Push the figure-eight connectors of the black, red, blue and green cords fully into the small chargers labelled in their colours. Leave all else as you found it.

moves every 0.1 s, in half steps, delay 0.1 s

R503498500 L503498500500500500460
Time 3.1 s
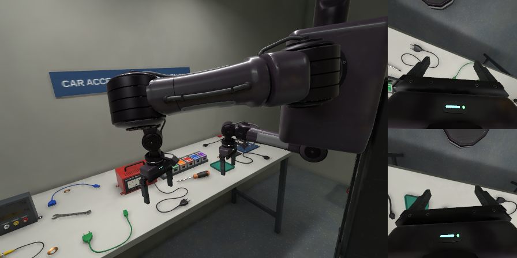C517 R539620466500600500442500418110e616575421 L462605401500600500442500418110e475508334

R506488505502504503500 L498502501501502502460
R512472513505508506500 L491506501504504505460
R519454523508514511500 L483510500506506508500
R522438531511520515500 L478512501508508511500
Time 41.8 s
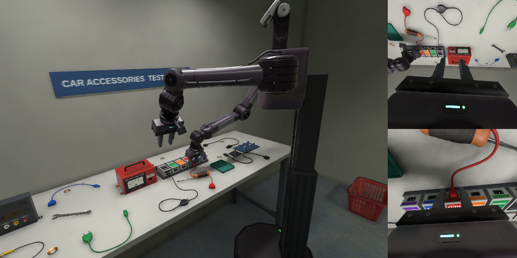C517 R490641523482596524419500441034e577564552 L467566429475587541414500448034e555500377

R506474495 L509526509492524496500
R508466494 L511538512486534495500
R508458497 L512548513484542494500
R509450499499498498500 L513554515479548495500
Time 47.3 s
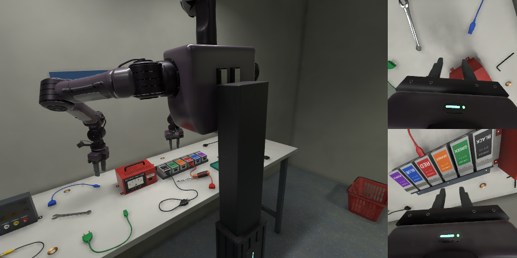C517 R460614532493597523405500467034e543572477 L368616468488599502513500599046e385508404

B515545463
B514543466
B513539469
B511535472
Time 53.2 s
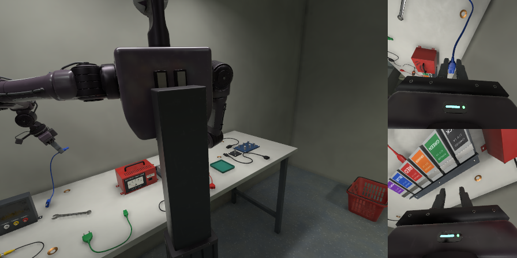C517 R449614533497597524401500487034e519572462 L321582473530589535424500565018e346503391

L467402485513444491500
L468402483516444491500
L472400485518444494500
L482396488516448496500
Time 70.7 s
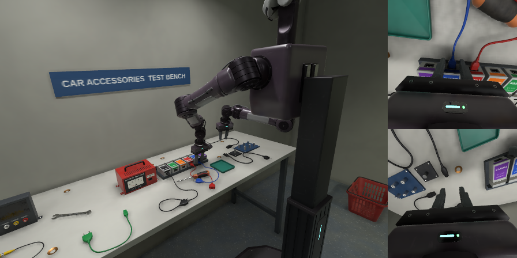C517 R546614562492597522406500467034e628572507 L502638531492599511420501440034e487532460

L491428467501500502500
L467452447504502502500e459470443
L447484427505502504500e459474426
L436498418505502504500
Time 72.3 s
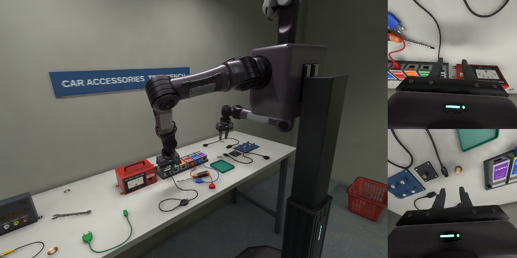C517 R546614562492597523406500467034e628572507 L454627469483595526417500445046e477509394

L439498418505502504500
L440498420505502504500
L438498421506502505500
L438498421506502505500
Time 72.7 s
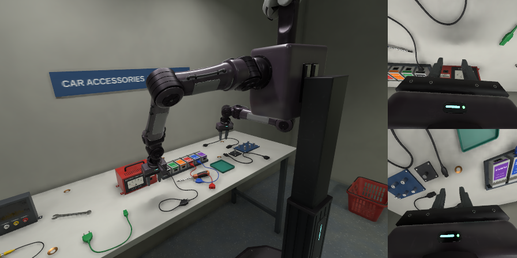C517 R546614562492597523406500467034e628572507 L439627451481593530416500446046e481505387

L441498422505502504500
L446498428505502504500
L451498435505500504500
L456498443505500504500
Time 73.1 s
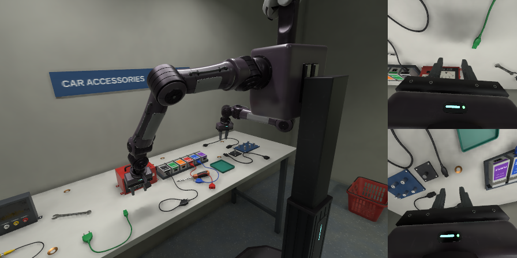C517 R546613562492597523406500467034e628572507 L426627434479591535415500447046e482504385

L462500451
L468502462504502502500
L473506473
L483510490501500502500
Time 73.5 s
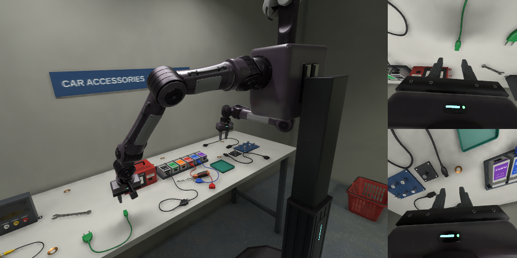C517 R546613562492597523406500467034e628572507 L417628424478590538414500448046e481506386

L494512505
L499506506
hold
hold
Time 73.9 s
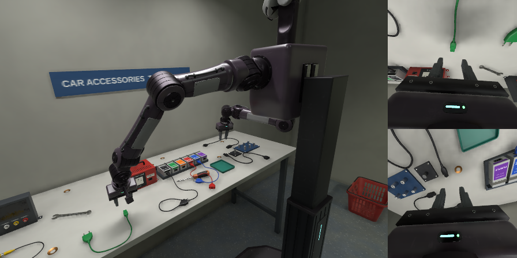C517 R546614562492597522406500467034e628572507 L415630425477590538414500448046e480508388

hold
hold
hold
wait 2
L503514500
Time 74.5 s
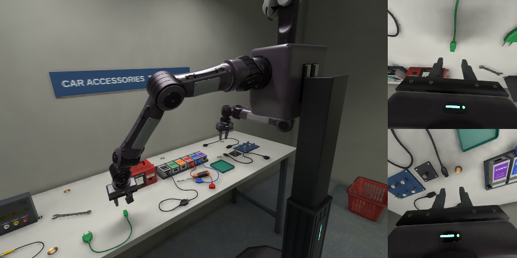C517 R546614562492597523406500467034e628572507 L415630424477590538415500448046e480508388

L501534502500502500500
L501544502500504500500
L501542502e490540537
L503538500
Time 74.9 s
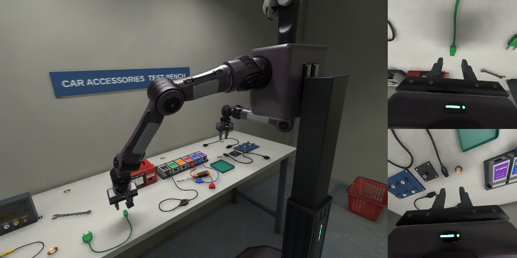C517 R546614562492597523406500467034e628572507 L415638425478590538414500450046e479515394

L501530502
L504526499
L504520499
L504516499
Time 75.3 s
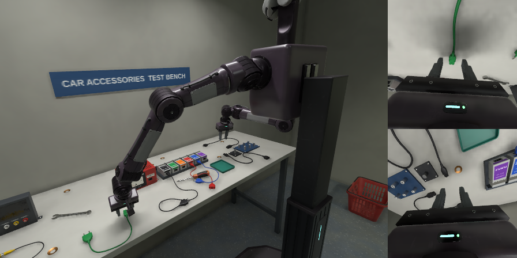C517 R546613562492597523406500467034e628572507 L415645425478590538414500450046e478522398

L503512498
hold
hold
L502498499500502500460
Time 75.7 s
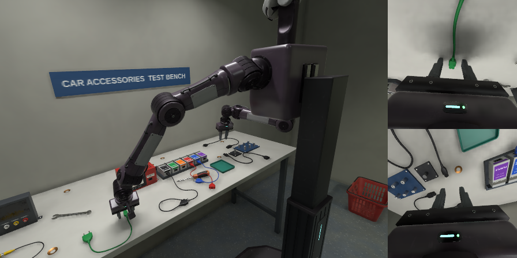C517 R546614562492597523406500467034e628572507 L415648425478590538414500450046e479524399

L503498500500502500460
L503498500498500501460
hold
hold
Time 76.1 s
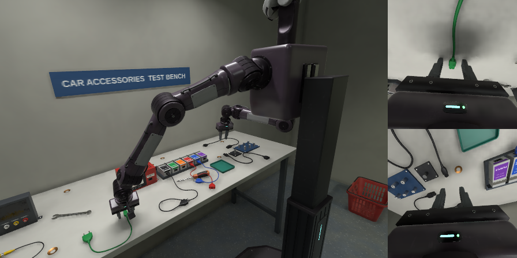C517 R546613562492597523406500467034e628572507 L415648425478590538413500450046e479524399

hold
hold
L502498499500500500462
hold
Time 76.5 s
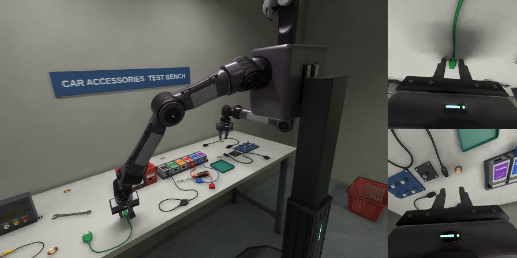C517 R546613562492597523406500467034e628572507 L415648425478590538413500450019e479524400

hold
hold
hold
L502482499
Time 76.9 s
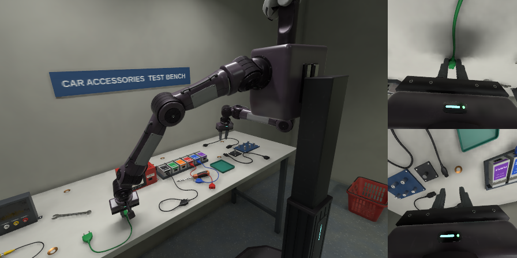C517 R546614562492597523406500467034e628572507 L415648425479590538413500450018e479524400

L503462500501500502500
L511440509501498502500
L525430521500496500500
L545432539500496500500
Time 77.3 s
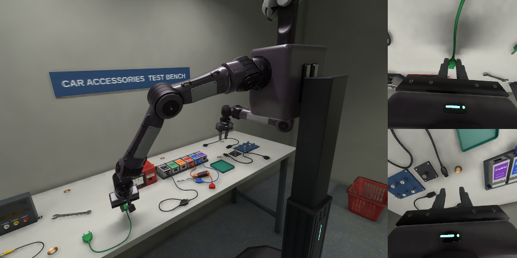C517 R546614562492597523406500467034e628572507 L417637427477590538414500449018e479512392

L561444557500494500500
L569468569
L573490573500498500500
L574500575502496499500
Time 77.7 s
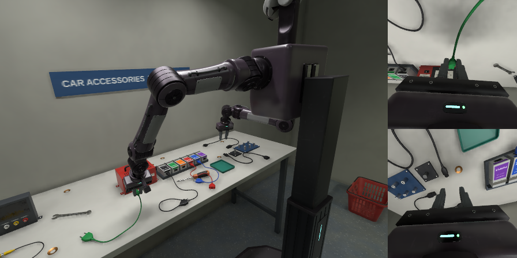C517 R546614562492597523406500467034e628572507 L431629441475590537416499446018e482505386

L575500574
L577498573500498500500
L575498574500498500500
L575498574500496500500
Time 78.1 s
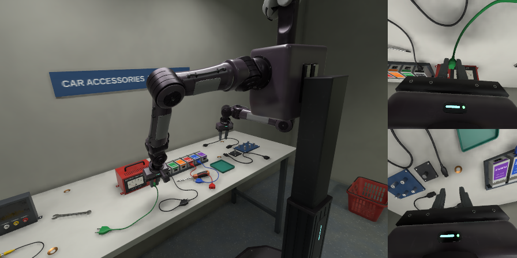C517 R546613562492597523406500467034e628572507 L447629458475590537417500444018e480507388

L575498574e482518537
L575498574500498500500
L574498575500496500500
L576502571
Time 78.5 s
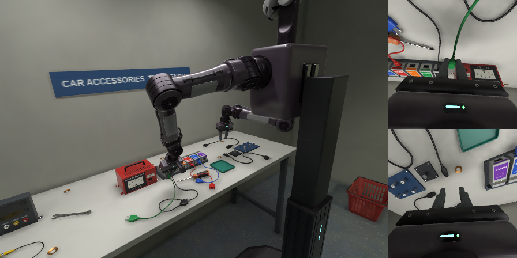C517 R546614562492597522406500467034e628572507 L463630474474590536419500442018e477511396

L573502573500498500500
L559520571500498500500
L540540570500498500500
L510548562e497544578
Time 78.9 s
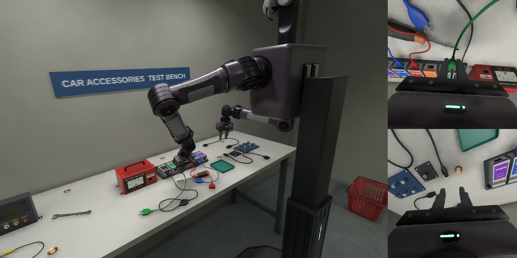C517 R546613562492597523406500467034e628572507 L476635490474590535420500440018e475521410

L482544550
L477524534
L487506519
L494496512
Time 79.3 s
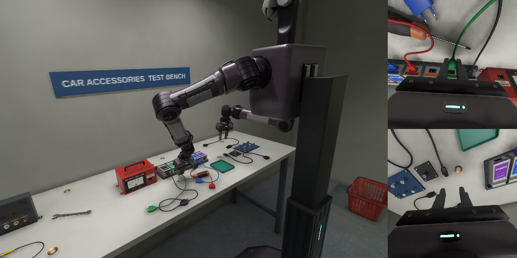C517 R546614562492597523406500467034e628572507 L472641499474590535420500440018e475525420

L496496508
L497498507
L499498506
hold
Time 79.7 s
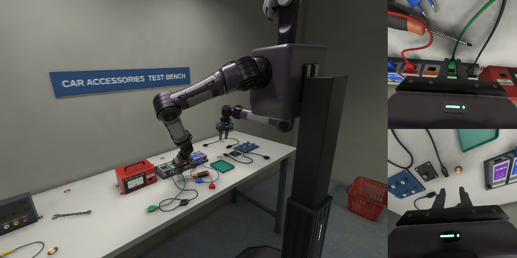C517 R546614562492597523406500467034e628572507 L471641500474590535420500440018e475526421

L500498500
hold
hold
hold
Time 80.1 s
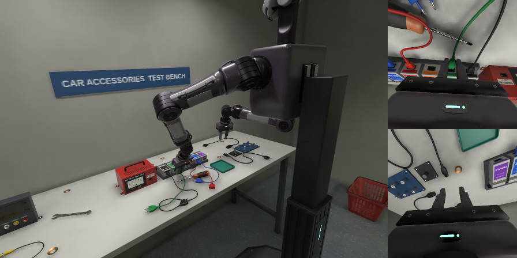C517 R546613562492597523406500467034e628572507 L470641500474590535420500440018e475526421

L503498500
L502498503500498500500
L499496506
L496496508
L495496511
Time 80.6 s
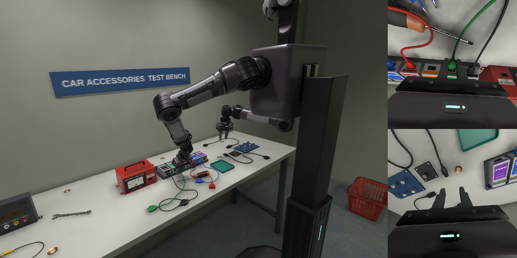C517 R546614562492597523406500467034e628572507 L470641501474590535420500440018e475526422

L497498510
L497498507
L496498508
L495498511
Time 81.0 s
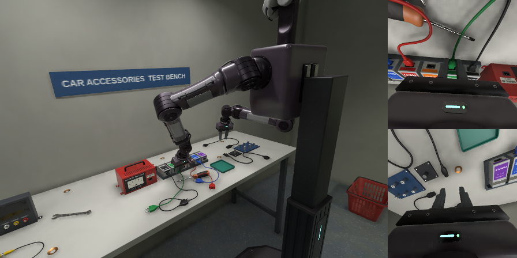C517 R546614562492597523406500467034e628572507 L468641503473590535420500440018e475526423

L499496508
hold
L499498506
hold
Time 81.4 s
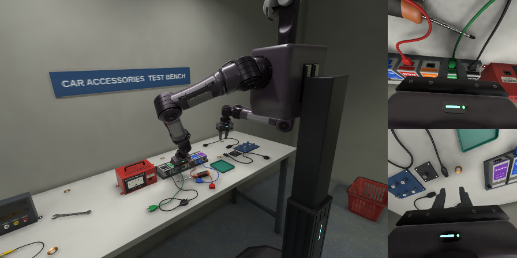C517 R546613562492597523406500467034e628572507 L468641504474590534420500440018e475527424

hold
L497498510
L492498513
L492496516
L492496516
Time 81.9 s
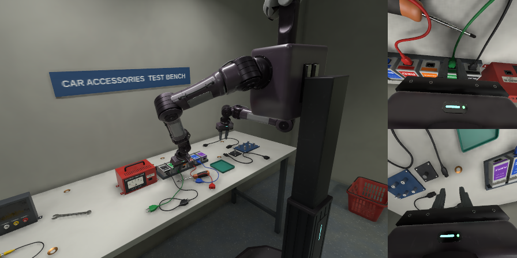C517 R546613562492597523406500467034e628572507 L467641505474590534420500440018e475527425

L490496520
L486496522
L484496526
L481496528
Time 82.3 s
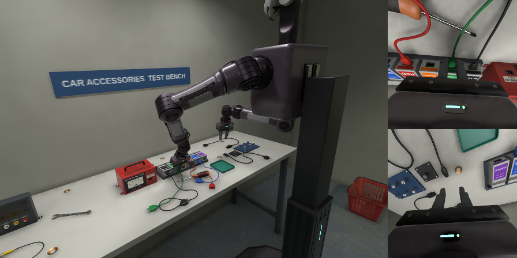C517 R546613561492597523406500467034e628572508 L467641505475591533420500440018e476527426

hold
hold
L483494524
hold
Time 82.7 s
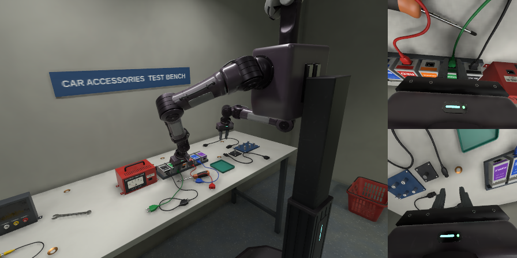C517 R546613562492597523406500467034e628572508 L467641506475591532420500440018e476527427

hold
L481494528e499498513
L481494531
L479494532
L481494528
